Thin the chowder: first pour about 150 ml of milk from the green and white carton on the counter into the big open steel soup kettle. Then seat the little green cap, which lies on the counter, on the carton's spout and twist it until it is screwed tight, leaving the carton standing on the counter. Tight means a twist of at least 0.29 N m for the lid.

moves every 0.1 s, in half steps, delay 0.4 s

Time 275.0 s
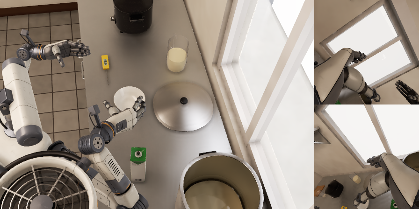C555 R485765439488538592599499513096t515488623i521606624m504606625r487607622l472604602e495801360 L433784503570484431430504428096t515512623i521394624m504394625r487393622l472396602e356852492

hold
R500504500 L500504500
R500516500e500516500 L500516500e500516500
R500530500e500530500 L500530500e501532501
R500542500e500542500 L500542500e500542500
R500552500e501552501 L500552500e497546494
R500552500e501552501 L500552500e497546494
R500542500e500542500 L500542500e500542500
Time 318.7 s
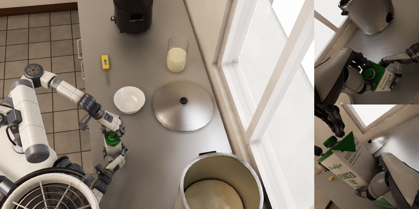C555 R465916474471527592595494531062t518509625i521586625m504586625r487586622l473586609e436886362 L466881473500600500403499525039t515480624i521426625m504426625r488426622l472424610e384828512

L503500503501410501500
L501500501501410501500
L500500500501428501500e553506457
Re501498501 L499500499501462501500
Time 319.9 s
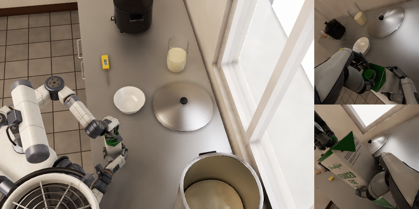C555 R465916474472527592595494531062t518509625i521586625m504586625r487586622l473586609e436886362 L467881474500600500459500409039t515480624i521426625m504426625r488426622l472424610e408830498

Li500504500r500505500
Lt500496500i500504500m500505500r500506500l500504500
Lt500501500i500504500r500506500l500504500
Li500504500m500505500r500506500l500505500
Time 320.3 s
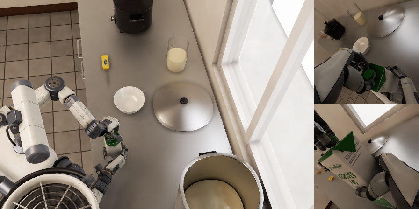C555 R465916474471527592595494531062t518509625i521586625m504586625r487586622l473586609e436886362 L467882473500600500459500409039t515480624i521426625m504426625r488426622l472424610e408830498

Li500504500m500505500r500506500l500505500
Li500504500m500505500r500506500l500506500
Li500504500m500505500r500506500l500506500
Li500504500m500505500r500506500l500506500
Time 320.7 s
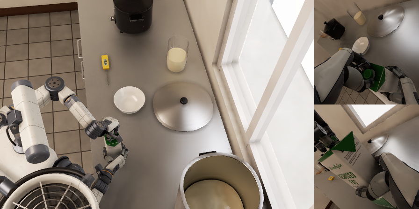C555 R465916474471527592595494531062t518509625i521586625m504586625r487586622l473586609e436886362 L467882473500600500459500409027t515475624i521432625m504434625r488435622l472430610e408831498

Li500505500m499500500r500506500l500506500
Rm501484497l499498501 L500502500t501491499i499503499m500502499r500500499l500503500
Lt502475493i499511496m500506497
Lt504462485i499518492m501510495r500497500
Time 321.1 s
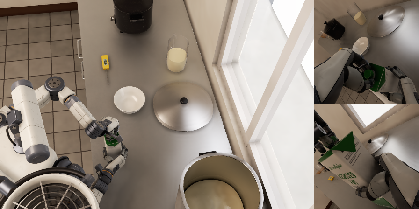C555 R465916474471527592595494531062t518509625i521586625m504586625r487586622l473586609e436886362 L467882474500600500459500409024t515477624i521437625m504439625r488442622l472437610e408831498

Rl500499500 L500502500500504500500t504468488i499516493m501509496
L500502500500526500500t504471490i499517494m501510496r500502500l500502500
L500502500497552500500t504470489i498519493m501511496
L500502500497564500500t503466486i499521492m500512495r500502500
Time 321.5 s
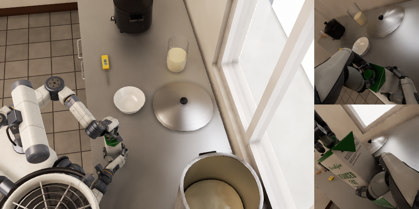C555 R465916474471527592595494531062t518510625i521586625m504586625r487586622l472586610e436886362 L467882474500600500459500409021t515475624i521439625m504440625r488445621l472441610e408831498

L500502500499566501500t502462484i498523491m500513495e452488536
L500502500499566501500t502461482i498524490
L500502500497566500500
L499504501497566500500t501462482i503526489m502512494
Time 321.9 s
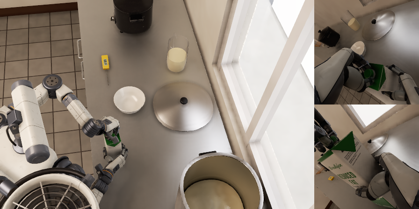C555 R465916474471527592595495531062t518510625i521586625m504586625r487586622l472586609e436886362 L467882473500600500442500419018t517473624i521438625m504440625r488445621l472443610e404830502

L497504500499566501500
L499504499499566501500t494463483i504527488m502510495e463494517
L499504499499566501500
Rl501498500 L497504500499566501500
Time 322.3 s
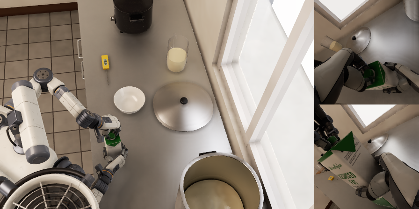C555 R465916474471527592595495531062t518510625i521586625m504586625r487586622l472586609e435887362 L467882473500600500413500451017t519472624i516437625m502442625r488446622l472443610e393829508

L496504499499562501500t493463483i502526489
L497504500499540501500
hold
hold
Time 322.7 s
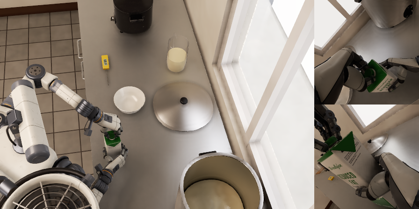C555 R465916474472527592595495531062t518509625i521586625m504586625r487586622l472586609e436886362 L467882473500600500400500504016t521471624i518437626m503442625r488446622l472443610e385828512

Lt499463483i496524490m501513494
L499504501500504503500
L499504501500518503500
L497504503500534503500i503527488
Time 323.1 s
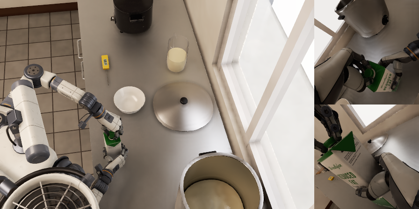C555 R465916474472527592595495531062t518509625i521586625m504586625r487586622l473586609e436886362 L467882473501600500406501533017t514471624i524438626m503441625r488446622l472443610e383829513

L497504503500542503500
L499504501500540503500
R503500500500500500500 L497504500500526503500
hold
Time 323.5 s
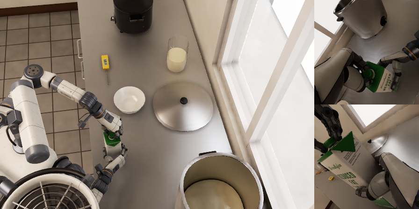C555 R465916474472527592595495531062t518509625i521586625m504586625r487586622l473586609e436886363 L466882473501600500407501538018t513472624i516437626m502440625r488446622l472443610e383829513

hold
L499504501t496463483
L499504501501504501500
L497504503501522501500
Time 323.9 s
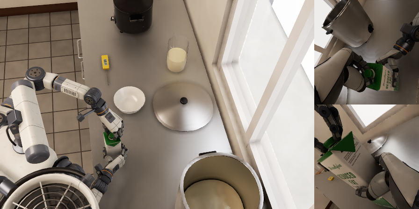C555 R465916474472527592595495530062t518509625i521586625m504586625r487586622l473585609e435886363 L466882473501600499420501560018t516472624i517437626m502441625r488446622l472443610e385833512

L497504503500538503500
L499504501500530503500
L497504500501514501500t494463482i503528487
hold
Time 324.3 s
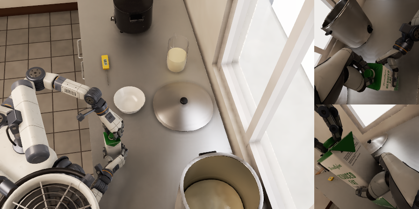C555 R465916474472527592595495530062t518509625i521586625m504586625r487586622l473585609e435886363 L466882473501600499420501560018t516472624i517437626m502441625r488446622l472443610e385833512

hold
L499504501500528503500t492463483i501527488e520498492
L497504503500548503500
R503500500t500548486m499484497l500498501 L497504500501538501500
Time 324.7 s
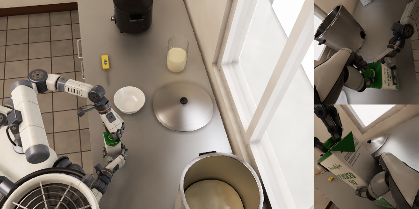C555 R465916474472527592595495530062t518509625i521586625m504586625r488586622l473585609e435886363 L466882473501600499432501574017t517471624i517437626m502441625r488446622l472443610e387835511

L497504500501516501500i497523490
Li496521491
Rl500499500
R501502501t500537492i500479498m500488498r500497500l500499500 Lt498474490i496516494m502510496
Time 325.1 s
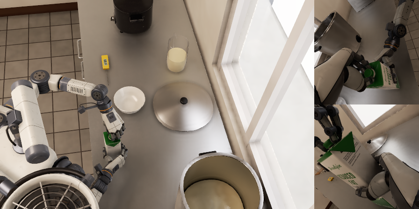C555 R465916474473527592595495530062t518509625i521586625m504586625r487586622l473585609e434886363 L466882473501600499446501584016t517471624i523438626m502441625r488446622l472443610e391835509

R500500500500498500500t499513499i500493500m500496500r500499500l501500500 L500502500501502501500t498490498i498506499m501504499
R501498499500500500500t500499500i500501500m500501500r500501500l501499501 L500500500500500500500t501501500i500499500m500499500r500499500l500499500
Rt500497500i500503500m500503500r500503500l500504500 Lt500503500i501497500m500497500r500496500l500496500
Rt500496499i500505500m500505500r500506500l500503500 Lt499504499i501496499m499495499r500494500l500494500
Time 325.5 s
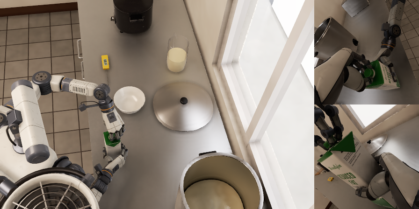C555 R465916474473527592595494530062t518509625i521586625m504586625r487586622l473585610e434886363 L466882473501600499451501587015t514470624i525438626m502441625r488446622l472443610e392835509

Rt498483498i500516500m500516500r500513500l499513495 Lt499515500i499485499m500486500r500481500l500478500
Rt498477497i500517499m500518500r500515500l499516493 L501500499t500515500i498483499m500478499r500477500l500479500
Rt498484498 L501494499t500511500i497488500m502483500r500481500
Rt499495499r500508499l499507496 L500486500t500503500i497496500m502492500l501493499
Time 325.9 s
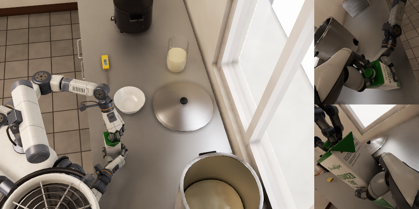C555 R465916474474527593596494529066t518506625i521587625m504587625r487587622l473586610e434886363 L466882473501600499450501587020t516473624i525435626m502440625r488445622l472442610e391836509

Rt499502501l500503498 L496474499
L490464498i498501500m501501500
Rl500501500 L480454497m500501500l500499500
Rr500501500 L472446494
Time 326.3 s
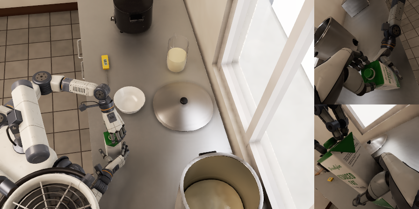C555 R465916474473527592595494529096t516485622i521605624m504605626r487602622l472602604e434886363 L466881473501600499451501587052t515487624i524419625m502420625r487422622l472420610e392835509

R500498494 L465450493
R504498487 L463458491
R507496476 L470468493
R509494466 L482480496
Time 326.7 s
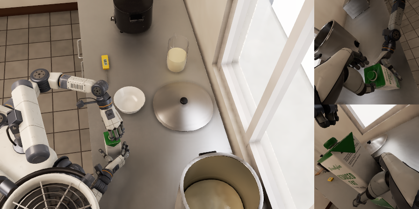C555 R465916474473527592595494530096t515487623i521606624m504606625r487606621l472604602e434886363 L465875473501600500451501587052t515487624i521420625m504419625r487419622l473418609e390832510

R512492458 L492490497e496488501
R516490451
R517486446
R518486444
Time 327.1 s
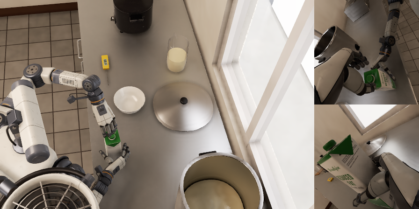C555 R466915471473527592595494530096t515487623i521606624m504606625r487607621l472604602e436885360 L456864471501600500451501587052t515487624i521420625m504420625r487419622l472417609e384828512

R515488446
R513488453
R510490468499500501500
R506494480
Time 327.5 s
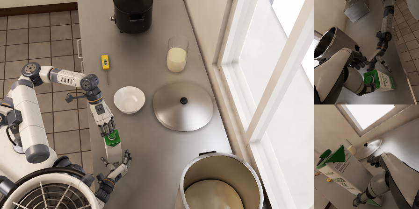C555 R469913460473527592595494530096t515487623i521606624m504606625r487607621l472604602e441877351 L455863471501600500451501587052t515487624i521420625m504420625r487419622l472417609e383826513

R502498490
R500500497
hold
hold
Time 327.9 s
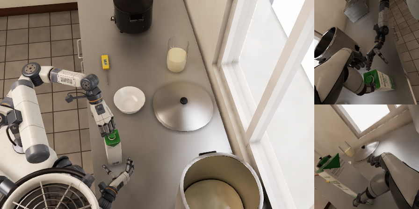C555 R472910450473527592595495530096t515487623i521606624m504606625r487607621l472604602e446868343 L455863471501600499451501587052t515487624i521420625m504420625r487419622l472417609e383826513

hold
hold
R500502500
hold
